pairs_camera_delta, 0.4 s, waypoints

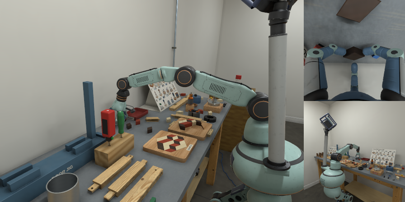R -221 131 1178, -27 91 30, -75 0 -66, 46, tips 0 -30 132, 27 15 133, -27 16 133. Base. Camera 487, 2 -96 -29

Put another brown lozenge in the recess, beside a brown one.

position x=+0 y=+4 z=+1 rotation rx=+0.0 ry=+0.0 rz=+0.1 grip=-6 thumb thumb_x=+0 thumb_y=+3 thumb_z=+0 index index_x=-5 index_y=-2 index_z=+0 middle middle_x=+4 middle_y=-3 middle_z=+0 | base forward=+0 left=+0 turn_left=+0.0
